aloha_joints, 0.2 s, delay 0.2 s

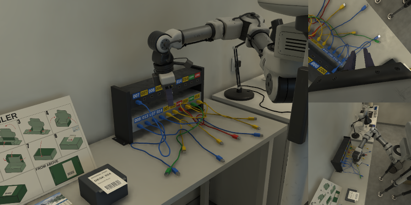R joints 43 106 -85 121 -77 97 21, 627 96 1013, 1 -18 -98, -84 53 -11, 24. Torso joints 664. Camera -183 848 1457, 71 -60 -38, -65 -76 -3
[0.747, 1.845, -1.479, 2.109, -1.338, 1.686, 0.367, 0.22, 0.664]

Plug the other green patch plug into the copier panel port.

[0.682, 1.868, -1.524, 2.119, -1.263, 1.644, 0.944, 0.22, 0.665]
